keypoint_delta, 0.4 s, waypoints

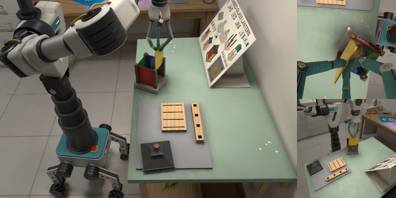R 15 637 902, -3 100 2, -89 -4 46, 0, tips 0 -8 199, 4 2 199, -4 2 199. Base. Camera 1705, -3 72 69, 100 4 0

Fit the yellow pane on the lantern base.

R500571499526500487473498515t500523490i479480487m521480486 B500500500
